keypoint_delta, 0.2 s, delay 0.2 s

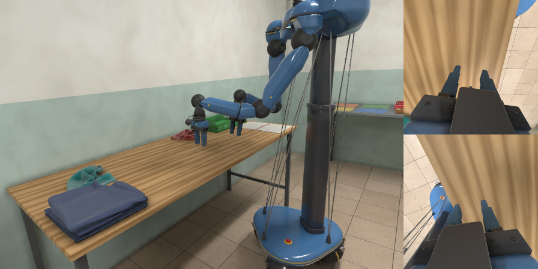R 185 380 1432, -14 99 -5, -64 -6 77, 44. L -25 379 1258, 1 100 0, 64 0 -77, 45. Base. Camera 505, -1 26 97, 100 5 0

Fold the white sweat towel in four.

R500500501500500500500500500 L500500501500501500500501500 B502487451
